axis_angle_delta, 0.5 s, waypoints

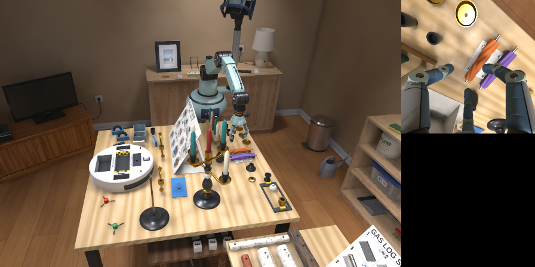R 628 42 115, -2 -1 -100, 100 4 -2, 62, tips 0 -39 146, 34 20 147, -34 20 146. Base. Camera 2068 -479 1080, -83 17 -53, 19 98 2

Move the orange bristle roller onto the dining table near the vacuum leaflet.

position: 4.0 1.6 -5.5; rotation: 0.14 -0.99 0.10 0.7; gripper: 6.2; thumb: 0.0 0.0 0.0; index: 0.0 0.0 0.0; middle: 0.0 0.0 0.0
base: 0.0 0.0 0.0
